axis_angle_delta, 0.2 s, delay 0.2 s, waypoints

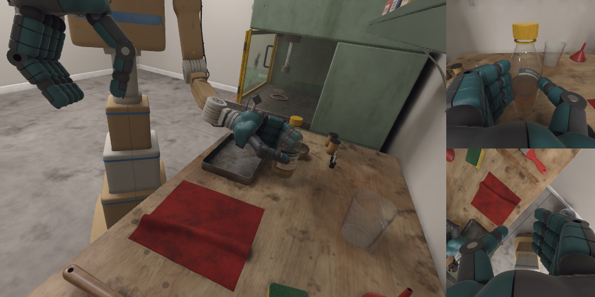R 685 -24 287, 24 13 -96, -4 -99 -15, 55, tips 0 -42 180, 43 39 184, 14 39 184, -14 39 184, -43 39 184. L 625 465 81, 71 68 -21, 69 -72 0, 56, tips 0 51 180, 43 -31 183, 14 -31 183, -14 -31 183, -43 -31 183. Camera 1134 53 421, -80 32 -50, 31 94 11

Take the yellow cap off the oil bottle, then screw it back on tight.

right position: 0.0 0.0 0.0; rotation: 0.05 -0.01 1.00 0.5; thumb: 0.0 -0.1 0.0
left position: 0.0 0.0 0.0; gripper: 6.1; thumb: 0.0 0.3 0.0; index: 0.0 -0.3 0.0; middle: 0.0 -0.3 0.0; ring: 0.0 -0.3 0.0; little: 0.0 -0.3 0.0
